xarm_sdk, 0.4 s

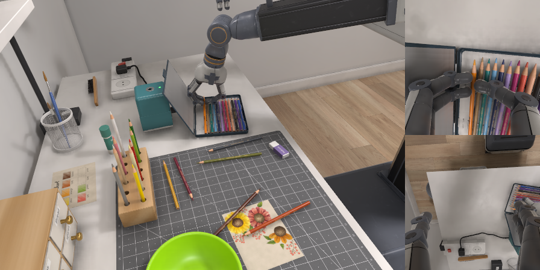R 561 -399 265, 0 0 -100, 0 100 0, 126, tips 0 -75 146, 12 74 147, -12 74 147. L 675 -185 20, 23 -16 -96, -95 17 -26, 2, tips 0 11 129, 12 -8 131, -12 -8 130. Camera 824 594 532, -13 -77 -63, -97 23 -8
right.set_servo_cartesian([560.6, -398.5, 264.8, 180.0, -0.1, 180.0])
right.set_gripper_position(850)
right.move_thumb(0.0, -74.9, 145.6)
right.move_index(11.5, 73.6, 146.7)
right.move_middle(-11.5, 73.6, 146.7)
left.set_servo_cartesian([675.5, -185.0, 20.4, -165.1, -6.2, -102.0])
left.set_gripper_position(11)
left.move_thumb(0.0, 10.7, 129.4)
left.move_index(11.5, -7.9, 130.9)
left.move_middle(-11.5, -8.1, 130.2)

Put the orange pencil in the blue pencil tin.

right.set_servo_cartesian([560.5, -398.5, 264.9, 180.0, -0.1, 180.0])
left.set_servo_cartesian([676.6, -186.0, 16.7, -165.0, -6.2, -102.0])
left.set_gripper_position(2)
left.move_thumb(0.0, 8.7, 128.4)
left.move_index(11.5, -5.8, 130.1)
left.move_middle(-11.5, -6.6, 129.6)
